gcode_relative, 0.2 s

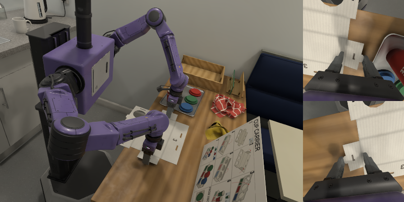R 441 -202 24, 0 5 -100, 14 99 5, 58. L 485 134 25, -1 -5 -100, 13 99 -5, 58. Base. Camera 473 -804 739, -9 81 -58, 96 22 15

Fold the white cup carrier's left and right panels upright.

T1 G91 G1 X1.5 Y18.3 Z12.7 A0.0 B0.0 C0.0 S54.0
T2 G91 G1 X-2.3 Y-17.4 Z12.6 A0.0 B0.0 C0.0 S54.0
